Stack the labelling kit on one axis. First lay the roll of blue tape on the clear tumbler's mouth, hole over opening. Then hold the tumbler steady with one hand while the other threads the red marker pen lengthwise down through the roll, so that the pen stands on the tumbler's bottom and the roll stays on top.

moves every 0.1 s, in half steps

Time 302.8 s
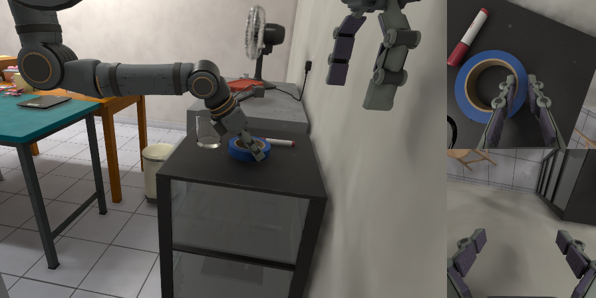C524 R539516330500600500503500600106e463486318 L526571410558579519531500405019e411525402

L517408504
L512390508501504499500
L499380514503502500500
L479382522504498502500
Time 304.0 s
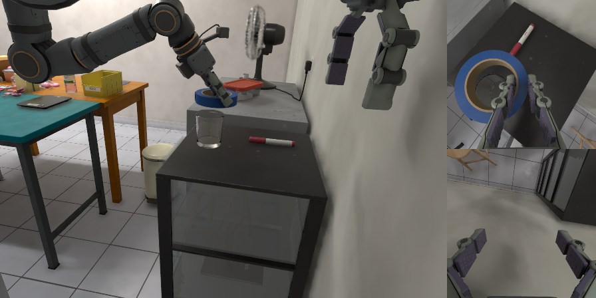C524 R539516330500600500503500600106e463486318 L503543426555579528546500411019e396525418

L478510509
hold
hold
hold
L496506501
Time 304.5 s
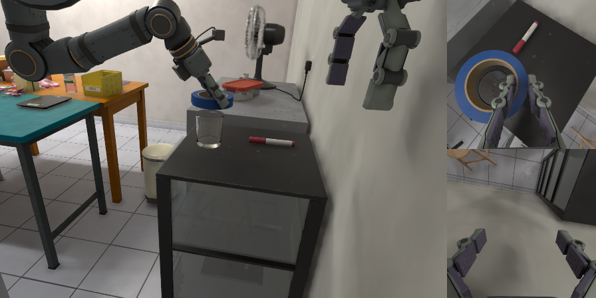C524 R539516330500600500503500600106e463486318 L502544427554579529547500412019e394524420

L494514505
L492524510
L492528510
L493524507
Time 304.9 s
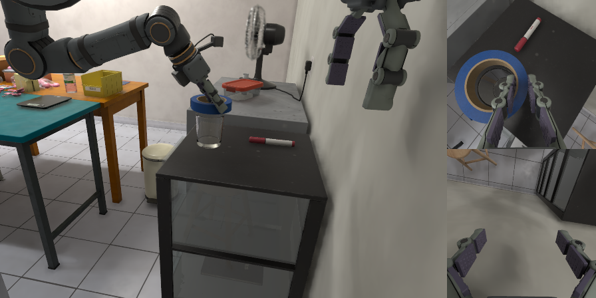C524 R539516330500600500503500600106e463486318 L501549428554579529547500412019e392523422

L494518503
L494512500
L496510498
L499508499
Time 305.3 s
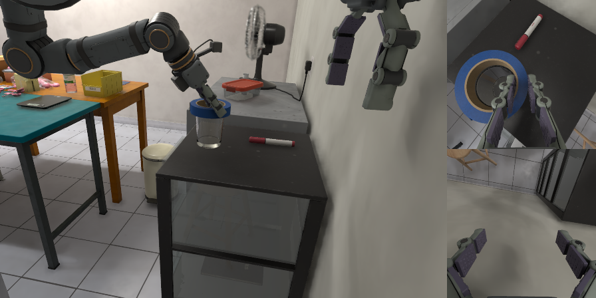C524 R539516330500600500503500600106e463486318 L500551429554579529547500412019e390523423

L499506499
hold
hold
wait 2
L499500499500498500510
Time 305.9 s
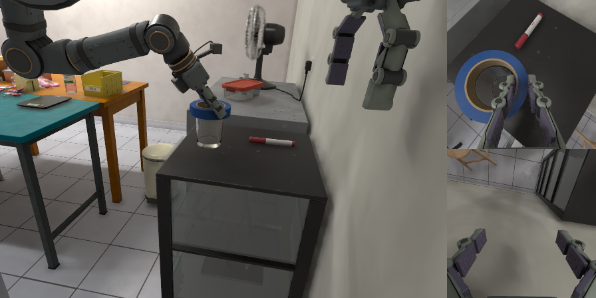C524 R539516330500600500503500600106e463486318 L501552429554579529547500412019e390523423

L499500499500498500507
hold
hold
hold
hold
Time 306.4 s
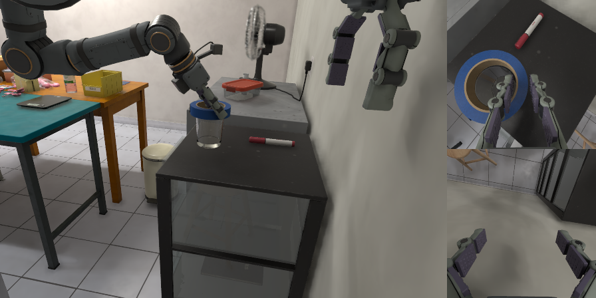C524 R539516330500600500503500600106e463486318 L501552429554579529547500412026e391523422

L496490498
L496482498
L494466497500502500516
L492448494
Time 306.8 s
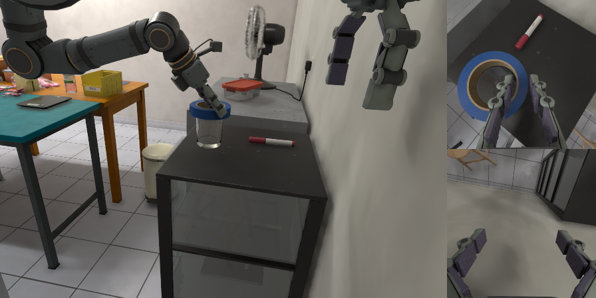C524 R539516330500600500503500600106e463486318 L500550429554579529547500412026e391523422

L503436494501502499534
L530432500503504497500
L566446510504506496500
L600472520507510496500
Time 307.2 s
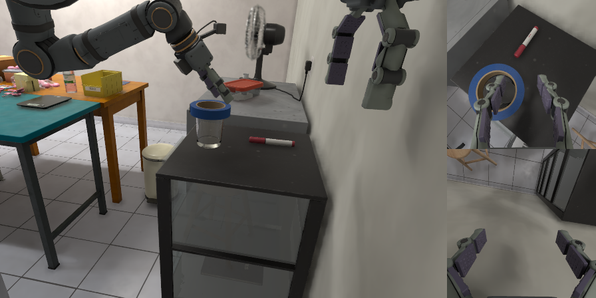C524 R539516330500600500503500600106e463486318 L504540429556578529545501411059e397523425

L618502525506510497500
L622528530504510499500
L619544530501510499500
L612558531500510497500
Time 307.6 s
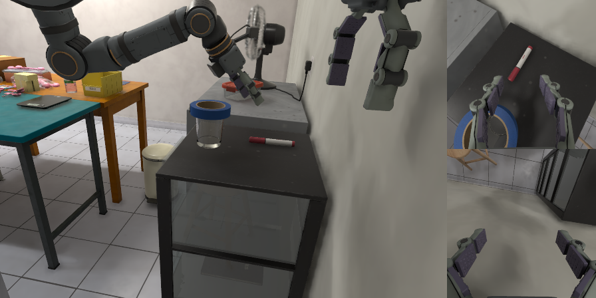C524 R539516330500600500503500600106e463486318 L525543434557577528540503408060e414523426

L603570530500510494500
L595582530500510494500
L581588526499510493500
L564586523499510493500
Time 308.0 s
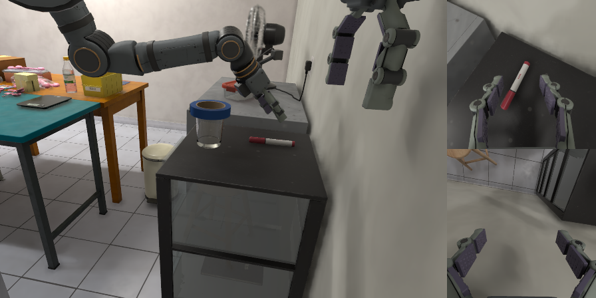C524 R539516330500600500503500600106e463486318 L542556439560576524535502406060e426520425

L542576516500508492500
L521556511500506492500
L507536505
hold
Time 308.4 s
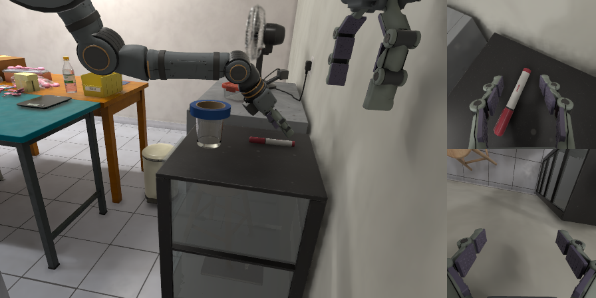C524 R539516330500600500503500600106e463486318 L548567442564574522532501405060e430519425

L499506499500502497500
L497500497
hold
L496498498500500500500
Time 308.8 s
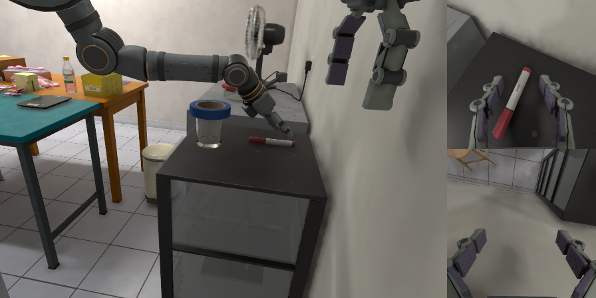C524 R539516330500600500503500600106e463486318 L548568442565573521531500405060e430519425

L499498499
L503504500
L510512502
L513524502
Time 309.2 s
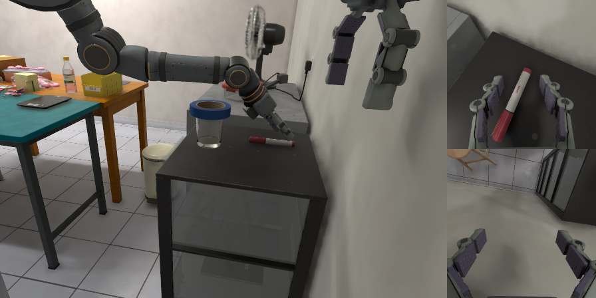C524 R539516330500600500503500600106e463486318 L549570442565573521531500405060e431518425

L511534503
L506534500
L501526501
L499514499
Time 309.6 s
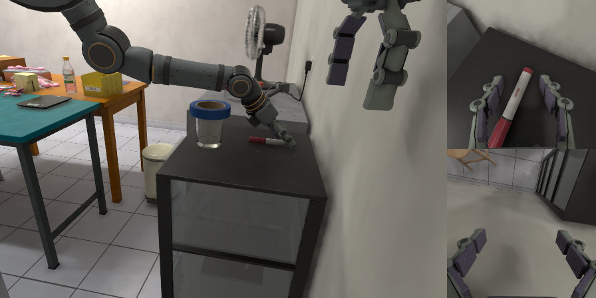C524 R539516330500600500503500600106e463486318 L551575443565573521531500405060e434517423

hold
hold
L496496498500500500460
L497498497500500500460
L497498500500500500460
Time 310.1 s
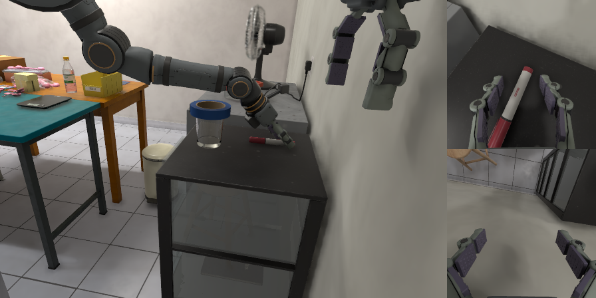C524 R539516330500600500503500600106e463486318 L551576442565573521531500405058e434517423

L499498499500500500460
L499496499500500500460
L497496497500500500464
hold
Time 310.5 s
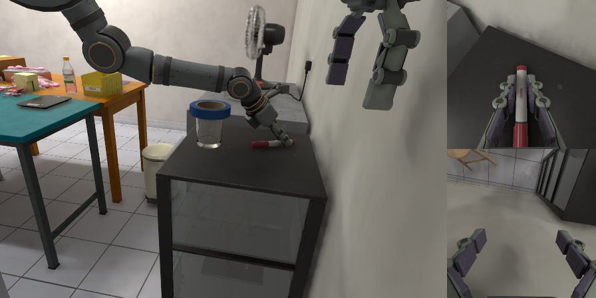C524 R539516330500600500503500600106e463486318 L551576442565573521531500405016e434517423

hold
hold
hold
hold
hold
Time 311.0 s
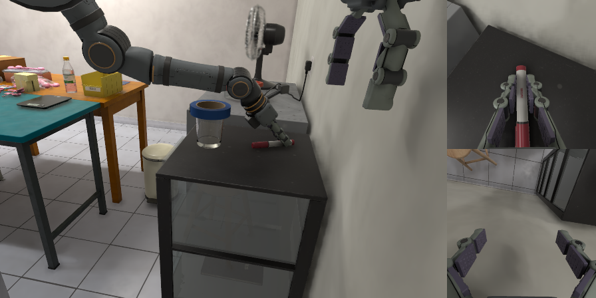C524 R539516330500600500503500600106e463486318 L551576442565573521531500405015e434517423

R496500498503502497500 L497486500
R496502501507504496500 L496474498
R493506504515508492500 L496458496493494501500
R490510507522510491500 L495450488484488501500
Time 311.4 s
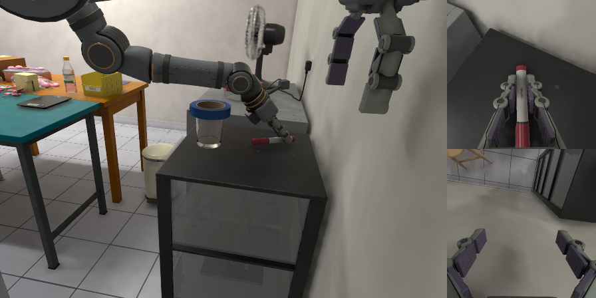C524 R539517331503600505506495600106e462488318 L551572442564574520532498405015e433517424

R487516509529514487500 L494444476474482504500
R484520512533518486460 L492444461467478506500
R482520513537522488460 L488446448463476507500
R479518516539524492460 L486452437460476507500
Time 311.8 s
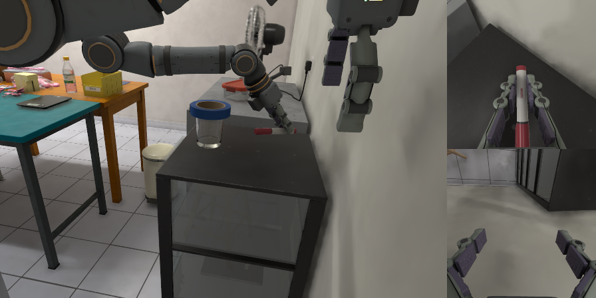C524 R537520333512597523516475596104e456497316 L549563436560579514544482412015e434517424

R478516517540524496500 L483460431460476507500
R476514519538524503460 L482466430460476507500
R476512519538524509460 L482470427460476507500
R478510520538524514469 L482472427460476507500
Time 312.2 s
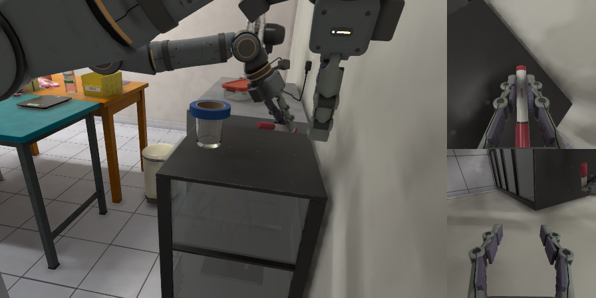C524 R533523336515590542529456585054e451504312 L547558424555583503557465426015e434518422

R479508519537522520500 L481474425460476507500
R479504519537520523500 L481476425460476509500
R479504519534520526500 L482478424460476509500
R479502519534520526500 L482480424460476509500
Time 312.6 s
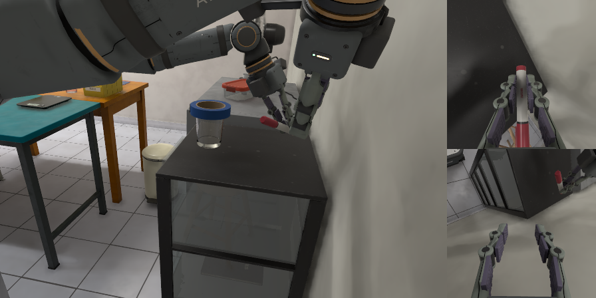C524 R530524340510581558546445569046e449507307 L544554412552585492569453444015e434518418

R482500519534520526500 L482482424460476507500
R484500518534518526500 L479482424460476507500
R485500519533516527500 L479482424461476508500
R486498521534516528500 L479482424460476509500
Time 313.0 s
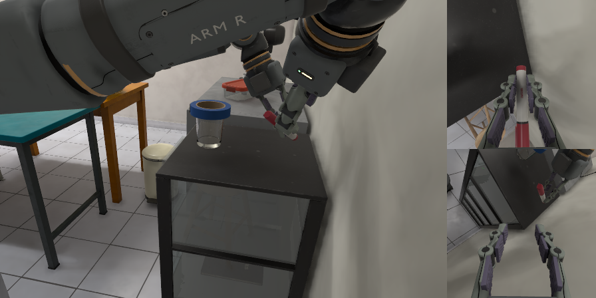C524 R528524343505569572561441552046e447509303 L541551399550584480577446467015e433520413

R488498519533516530500 L482484424460476509500
R489498518533516530500 L482486424459476508500
R492498518533514530500 L481486425460476507500
R495498518531512531500 L479486424461476508500
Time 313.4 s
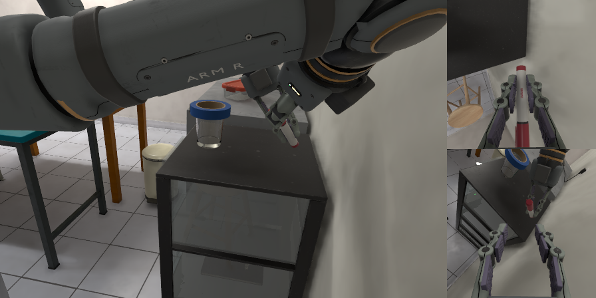C524 R527524347501555584576445535046e446510301 L538549387550580467583445491015e430521408

R496496517528510528500 L481486425461478508500
R498496515526508525500 L481488425460478509500
R499496511519506518500 L483488434464480508500
R500498508512502513500 L486490443469482507500
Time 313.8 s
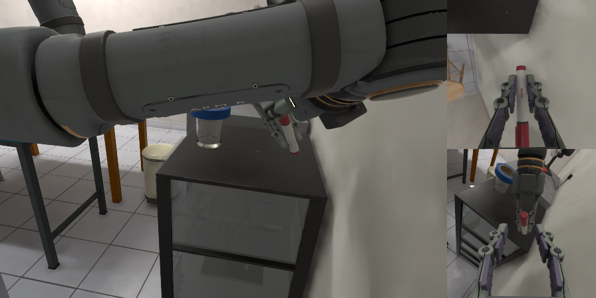C524 R527524349498542591584452524046e447509299 L535547375551575457585450514015e427522402

L488494457476486506500
R499498501503500503500 L490494471484490504500
R497498500 L494496484490496501500
hold
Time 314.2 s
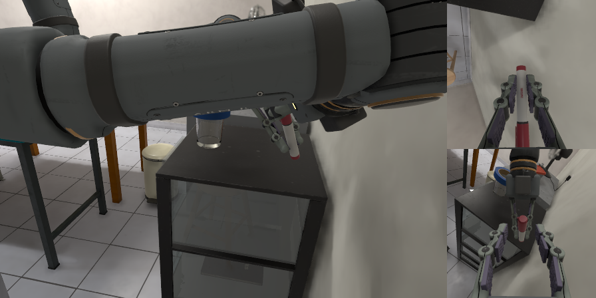C524 R527524349497540591586454523046e448509299 L534547369552572453586454523015e425522399

hold
L499498501500500500500
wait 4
R494496500
hold
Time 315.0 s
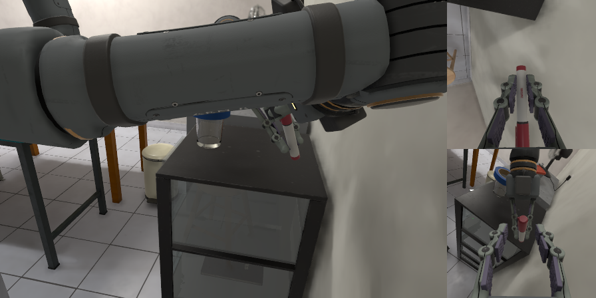C524 R527524349497541591585454523046e447509299 L534547370551571453586454523015e425522399

hold
R496496501
hold
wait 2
R498502510
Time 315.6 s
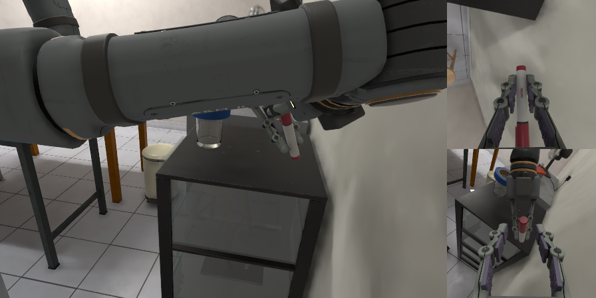C524 R527524350497541591585454523046e447509299 L534547370551571453586454523015e425522399

R499506523
R500514538
R499516547
R498516542
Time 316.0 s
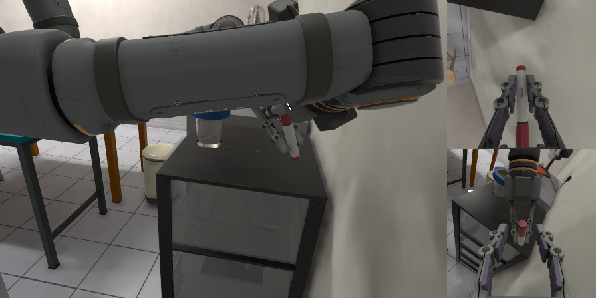C524 R527526355497540591585454524046e447509302 L534547370551572453586454523015e425522399

R497510532
R496506517
hold
hold
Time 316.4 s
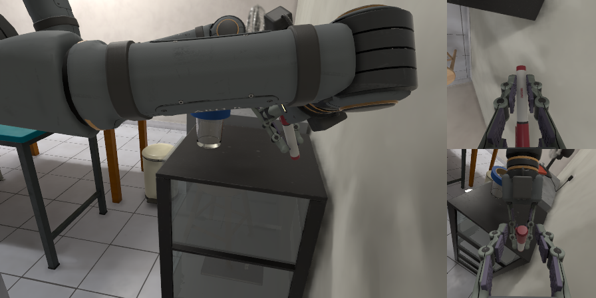C524 R527528359497541591585454524046e447509305 L534547370551571453586454523015e425522399

R497498500500500500460
R497498500500500500460
R497498500500500500460
hold
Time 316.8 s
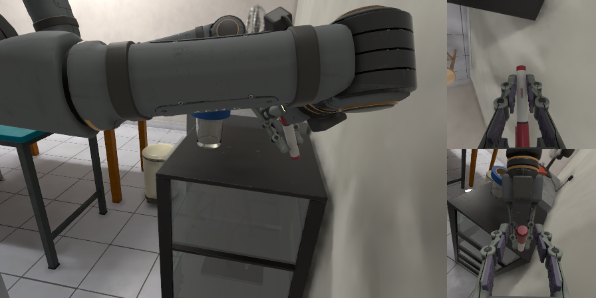C524 R527528359497541591586454524036e447509305 L534547370551571453586454523015e425522399

R497498500499500499464
hold
hold
hold
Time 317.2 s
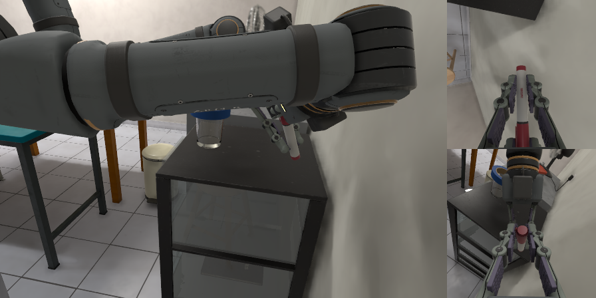C524 R527528359497541591585454524018e447509305 L534547370552571453585454523015e425522399

hold
hold
L497498500500500500531
hold
hold
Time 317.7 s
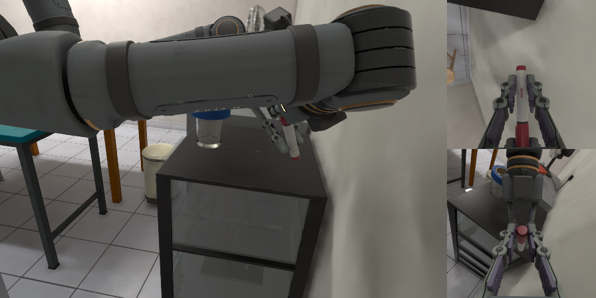C524 R527528359497541591585454524018e447509305 L534547370552571453585454523019e425522399

hold
hold
hold
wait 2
L494492503
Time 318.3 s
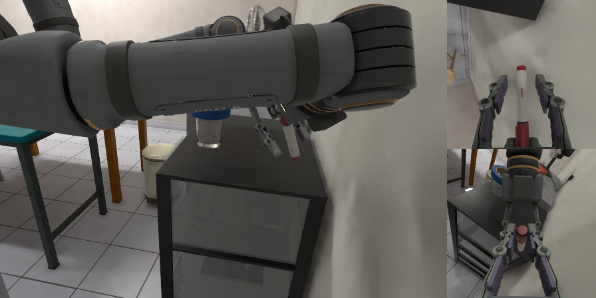C524 R527528359497541591585454524018e447509305 L534547370552571453586454523046e425522399

L488484508
L477472516499500501500
L465460524496498504500
R497496497500502500500 L453458526488496511500
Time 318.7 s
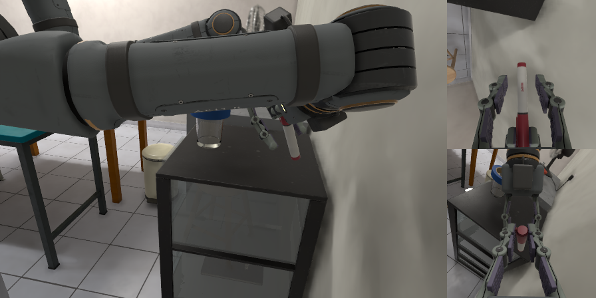C524 R527528359497541591585454524018e447509305 L532543372551571452586454524046e423523401

R499494496497504503500 L446466524481492520500
R502492490495508507500 L441480519472490528500
R505486485491512511500 L440488517469488534500
R511480482488518516500 L438494518467488535500
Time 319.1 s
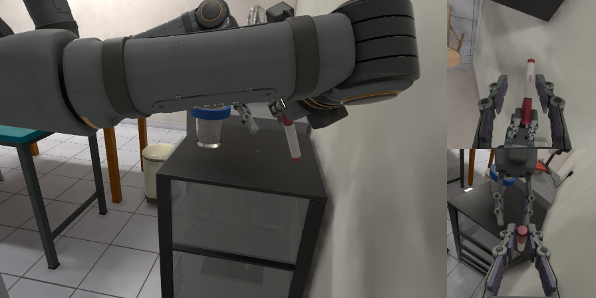C524 R528527357499543590588457522018e447509305 L522539376544571445589470534046e420524410

R518468484489524521500 L438494518467486535500
R523460493490528525500 L437498520467486535500
R525452501492530527500 L438500521469486537500
R527450505492532529500 L437502523469488537500
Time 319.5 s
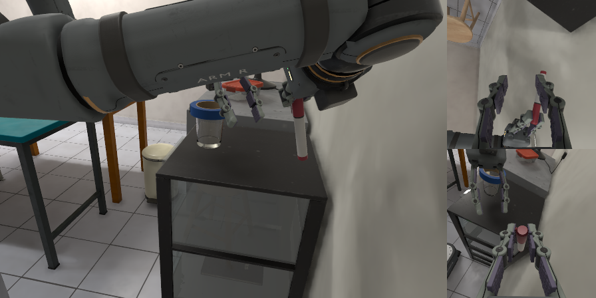C524 R531521356506549587595470510018e448508305 L512539379535568436589496545046e414523423

R527448508492532529500 L438504524470488538500
R527450508492534527500 L439504523470488538500
R527450508490534525500 L441506524471486537500
R527454505490532522500 L441506524471486537500
